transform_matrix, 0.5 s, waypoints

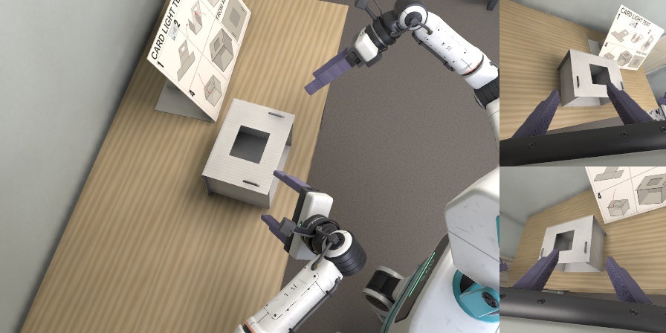R 562 -285 260, 46 60 -65, 23 -79 -57, 91. L 474 14 259, 72 -25 -64, 23 -79 57, 91. Base. Camera 277 310 1223, 27 -31 -91, -81 -59 -4
right matrix: 0.857 0.228 0.463 0.562 -0.117 -0.788 0.605 -0.285 0.502 -0.572 -0.649 0.260; gripper: 0.091
left matrix: 0.649 0.232 0.724 0.474 0.563 -0.787 -0.252 0.014 0.512 0.571 -0.642 0.259; gripper: 0.091
base: 0.000 0.000 0.000

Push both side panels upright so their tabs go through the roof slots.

done
